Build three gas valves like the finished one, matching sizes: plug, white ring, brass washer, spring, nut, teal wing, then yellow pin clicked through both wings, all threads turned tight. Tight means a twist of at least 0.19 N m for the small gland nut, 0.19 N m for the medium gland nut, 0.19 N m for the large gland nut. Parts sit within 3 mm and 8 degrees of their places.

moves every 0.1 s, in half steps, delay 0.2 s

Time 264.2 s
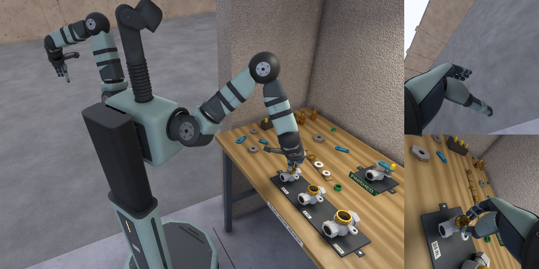C536 R576683439500600500561500580023t513522605i520558605m506557605r492534556e539576429 L320624559498600502556503417081t513510603i518411604m503411605r489410602e394557516

R498470498
R498472498
R500482498
hold
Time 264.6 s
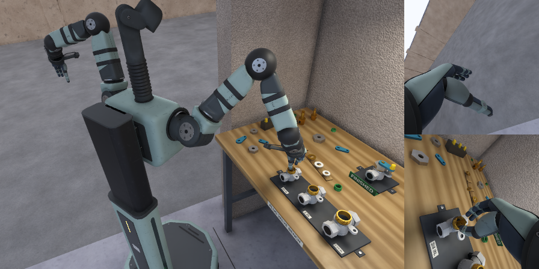C536 R576677439500600500561500580022t513522605i520557605m506557605r492534556e535572430 L320624559498600502556503417081t513510603i518411604m503411605r489410602e394557516

hold
hold
hold
Rt500496500i500505501m499497498
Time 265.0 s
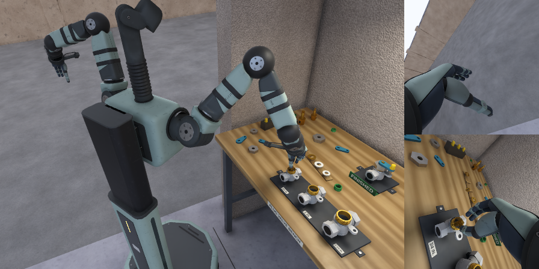C536 R576677439500600500561500580022t513522605i520557605m506557605r492534556e535572431 L320624559498600502556503417081t513510603i518411604m503411605r489410602e394557516

Rt499487501i498515502m499486488
Rt500476500i497526500m499482474
Rt500472499i494526498m500484465
Rt501478497i495518496m501493470
Ri496509498m501497485
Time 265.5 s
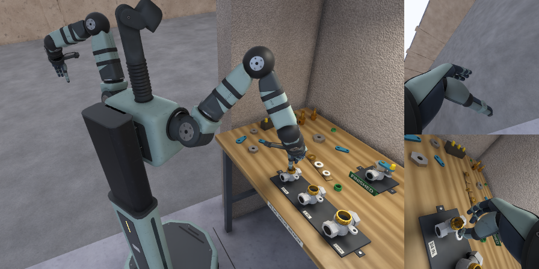C536 R576677439500600500561500580045t512502606i517581606m504538581r492534556e535572431 L320624559498600502556503417081t513510603i518411604m503411605r489410602e394557516

Rm501499494
Rm500500497
R498496500
R501482506502508498500
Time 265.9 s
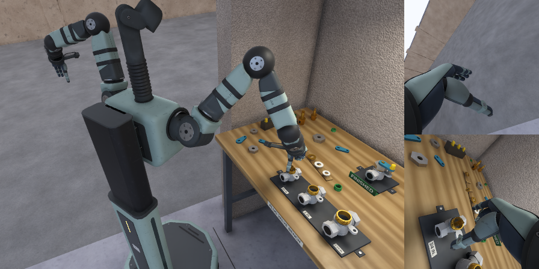C536 R576677439500600500561500580060t513490603i513589604m505536565r492534556e535572431 L320624559498600502556503417081t513510603i518411604m503411605r489410602e394557516

R506472513501520496500t499507502i499493502
R512478524503540493500t499511502i499489502
R516492536505558491500t500513501i500487501
R519504542504566489500t500513500i500488500
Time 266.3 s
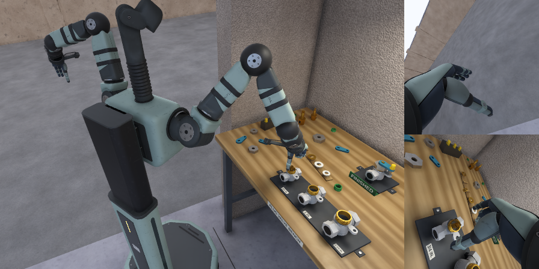C536 R578673442503600501572498569053t513494604i512583605m505537563r492534556e531569435 L320624558498600502556503417081t513510603i518411604m503411605r489410602e394557516

R521508541504568489500t500510500i500490500
R521510541508566489500t500510500i500495500
R521510541510566488500t500506500i500495500e450536621
R519510542513566490500t500504500i500496500e445544612
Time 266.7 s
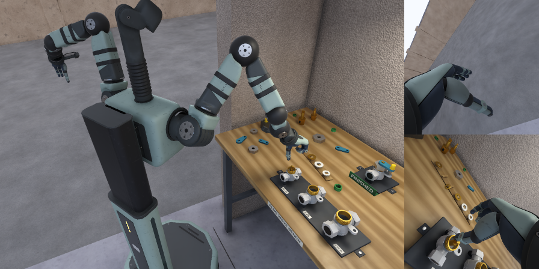C536 R582675450509600501594491533034t513507605i512571605m505537563r492534556e524572459 L320624559498600502556503417081t513510603i518411604m503411605r489410602e394557516

R520510539514564488500t500501500e443554602
R523514541514566488500t500499500i500499500e459548573
R523514541517566489500t500499500i500499500e486530537
R525514541519568489500t500504499i500494499m500500499r500500499e501526522
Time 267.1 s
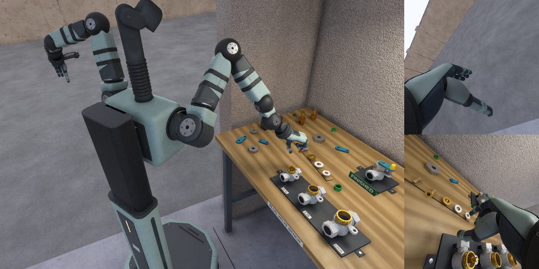C536 R586679461518598503597483481027t513512605i513567605m505537563r492534556e513581479 L320625559498600502556502417081t513510603i518411604m503411605r489410602e394557516

R524518539519566489500t500501500i500499500r500499500e516526512
R522520539521566491500t500501500r500499500e524530510
R523518541523566490500r500500501
R521520541523564492500m500500501
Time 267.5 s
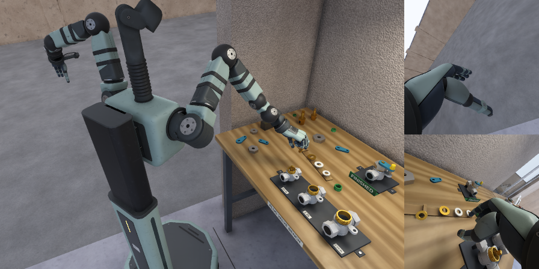C536 R591683471527596505575483436025t513513604i513565605m505537562r492533555e516587482 L320624559498600502556502417081t513510603i518411604m503411605r489410602e394557516

R518522540523562492500r500501500
R520522537523558492500
R519524533521554495500
R514524522516538497500
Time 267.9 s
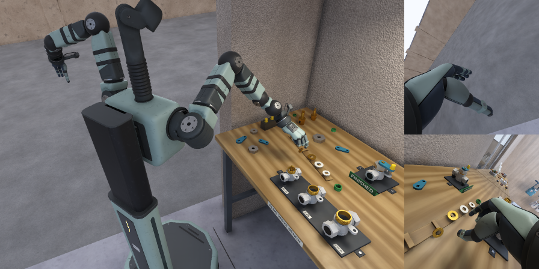C536 R595687479534594506542491410026t513512605i513566605m505536563r492534556e522596484 L320624559498600502556502417081t513510603i518411604m503411605r489410602e394556516

R506522513510522498500
R503512504
R500504498
hold
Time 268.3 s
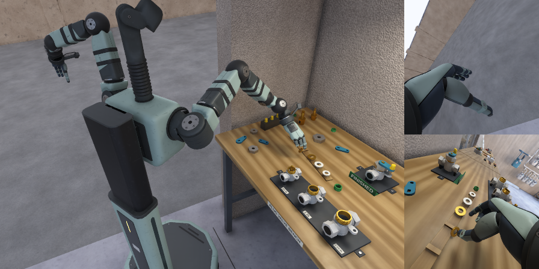C536 R598692484537593506518500402026t513512605i513566605m505537563r492534556e526602484 L320624559498600502556502417081t513510603i518411604m503411605r489410602e394556516

R500500498502500500500
hold
hold
hold
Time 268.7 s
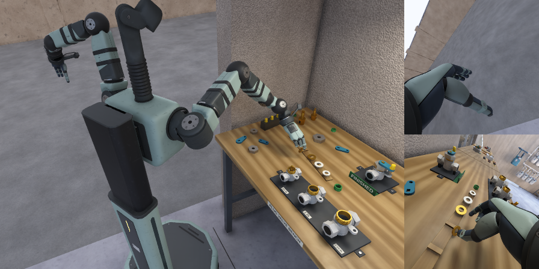C536 R598692484538592507518500402026t513512605i513566605m505537563r492534556e527602484 L320624559498600502556502417081t513510603i518411604m503411605r489410602e394556516

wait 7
R498504502500512498500t500501500i500499500
R497508509499526496500t500506499i500494499m500500499r500500499
R498512512501534494500t500502500i500498500r500499500
R498512512501538494500t500503500i500498500
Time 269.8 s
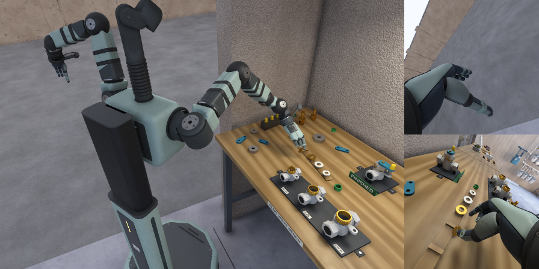C536 R598693484539592505512500401025t513513605i513565605m505537563r492534556e527605485 L320624559498600502556502417081t513510603i518411604m503411605r489410602e394556516

R498512511501536496500t500499500i500501500
R498514511501532496500i500501500m500500501
R503518504500518498500r500501500
R506522499
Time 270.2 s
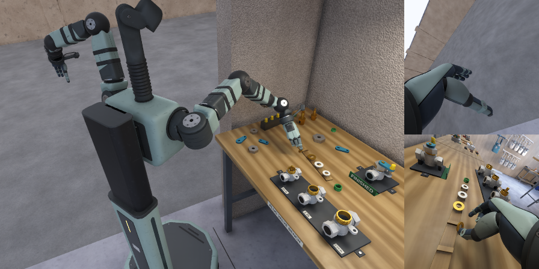C536 R598696487542590493483500401022t513515604i513563605m505536562r492533556e529617487 L320624559498600502556502417081t513510603i518411604m503411605r489410602e394556516

R512522496
R512522496
R507514495
hold
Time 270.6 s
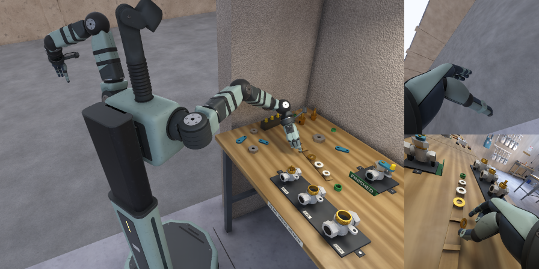C536 R599700487542590491481500402023t513515604i513564605m505536563r492534555e530624487 L320624559498600502556502417081t513510603i518411604m503411605r489410602e394556516

hold
R498500498
hold
hold
hold
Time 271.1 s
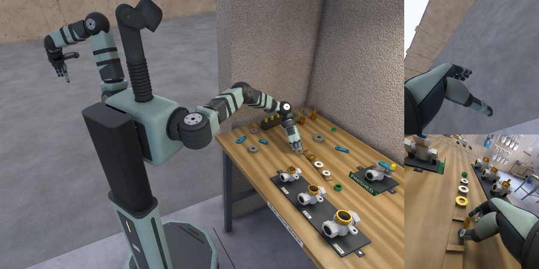C536 R600702487542590492481500402023t513515604i513564605m505536563r492534555e530624487 L320624559498600502556502417081t513510603i518411604m503411605r489410602e394556516

R501500496
hold
R501500494
Rt500502500i500499500
Rt500505500i500495500
R500500498t500509500i500492500
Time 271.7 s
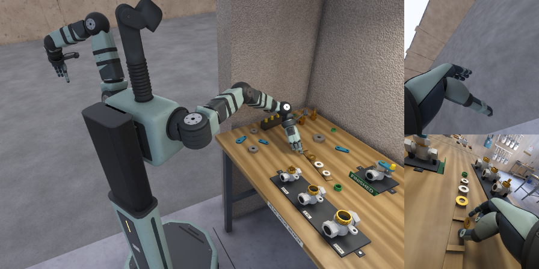C536 R600702487542590492481500402023t513515604i513564605m505536563r492534555e531624487 L320624559498600502556502417081t513510603i518411604m503411605r489410602e394556516

Rt500511500i500490500
Rt500504500i500496500m500500499r500500499
Rt500508498i501492498m500500497r500500497
Rt500507498
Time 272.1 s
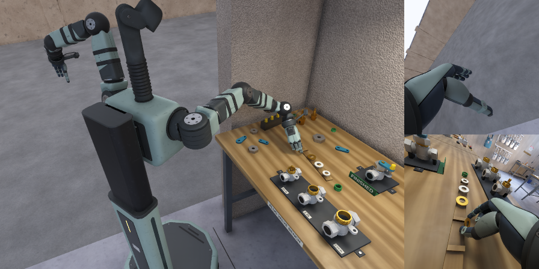C536 R600702487542590492481500402012t513522605i513556606m505536563r492534555e531624487 L320624559498600502556502417081t513510603i518411604m503411605r489410602e394556516

Rt500504499i501497499m500500497
Rt500502500i500499500m500500497r500500498
Rt500500501i500501500
Rt500501500i500499500m500500498r500501498
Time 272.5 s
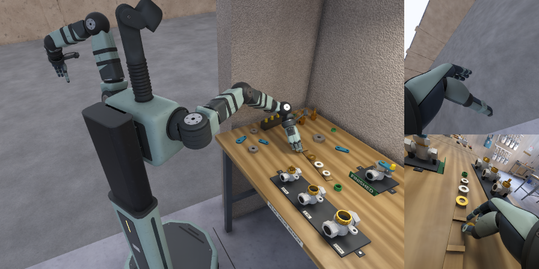C536 R600702487542590492481500402005t513526603i514552604m505537559r492534552e531624487 L320624559498600502556502417081t513510603i518411604m503411605r489410602e394556516

Rt500503499i500497499m500500498
Rt500504499i500496499r500501498
R499496496t500504499i500496499m500500498
R499490496t500504499i500496499m500500498r500500498
R496476499r500501498
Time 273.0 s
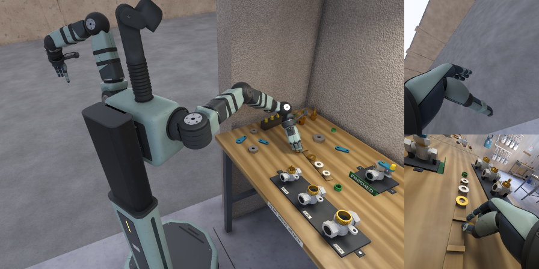C536 R600701486542590491481500402000t513530603i514549603m505537556r492535549e531624487 L320624559498600502556502417081t513510603i518411604m503411605r489410602e394556516

R494466499t500502500i500497500m500501498
R496474499t499494502i499507502m500500503r500499503
Rt499495502i499505502m500500508r500498507
Rt499495502i499505502m500499505r500499505
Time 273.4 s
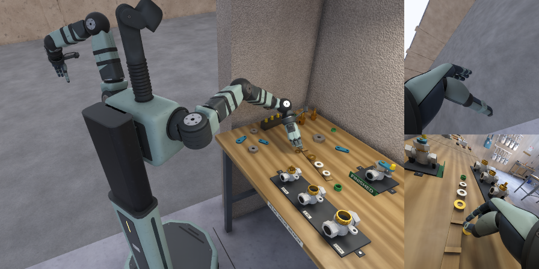C536 R599696487542590492481500402000t513531603i514547604m505537554r492536548e530619487 L320624559498600502556502417081t513510603i518411604m503411605r489410602e394556516

Rt500498501r500499504
Rt500497501i499504501m500500502r500500502
Rt500488502i499513502
Rt500478501i499521501r500500501
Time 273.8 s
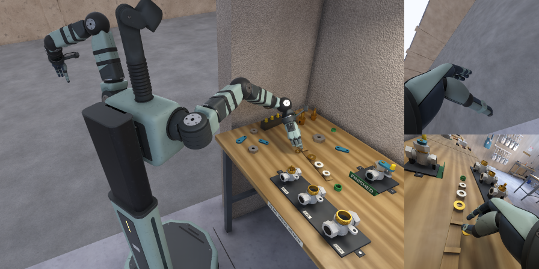C536 R599696487542590492481500402006t512526605i513553606m506536560r492534555e530620487 L320624559498600502556502417081t513510603i518411604m503411605r489410602e394556516

Rt500468499i499525500
Rt501474498i500524497
Ri501517496
Rt500492498i501509498
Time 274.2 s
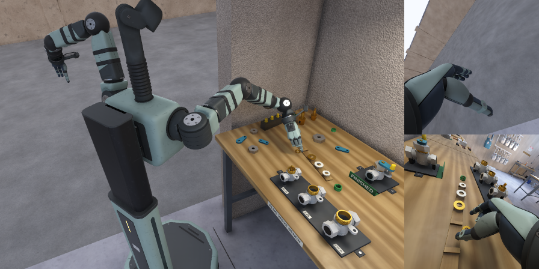C536 R599696487542590492481500402048t512497605i511580606m506536562r492534555e530620487 L320624559498600502556502417081t513510603i518411604m503411605r489410602e394556516

Ri501504499
hold
hold
R497498496500490510500
R497498494498480525500t500501501i500498501
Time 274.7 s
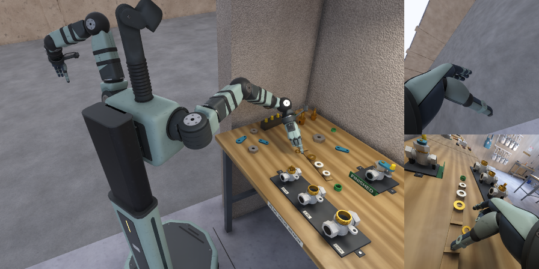C536 R599696487542590492481500402061t513490603i513589604m506536562r492534555e530620487 L320624559498600502556502417081t513510603i518411604m503411605r489410602e394556516

R495498495498470537500t500505501i500495501
R495500493499464543500t500508501i500492501
R495506493501462544500t500510497i500490496
R495510495502464540500t500510493i500490491
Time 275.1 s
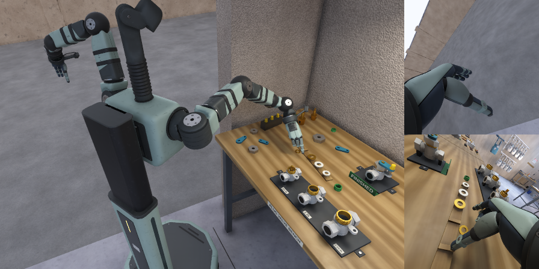C536 R598697486521598496502496400055t513493604i513584605m506536562r492534555e531615486 L320624559498600502556502417081t513510603i518411604m503411605r489410602e394556516

R497516494502476526500t500507494i500490488
R499518496502488514500i500491490
R500512498503494506500i501491494
Rt498495492i500497498
